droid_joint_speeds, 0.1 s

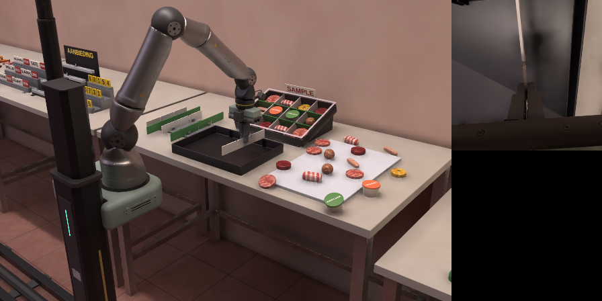R joints 43 22 26 113 -14 50 -11, 456 -160 74, -4 0 -100, 5 -100 0, 2. Torso joints 486. Base. Camera -832 -1302 762, 66 64 -39, 68 -73 -3

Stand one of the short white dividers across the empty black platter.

[-0.02, 0.04, -0.02, 0.03, -0.03, -0.07, 0.03, 1.00, 0.000, 0.000, 0.000, 0.00]
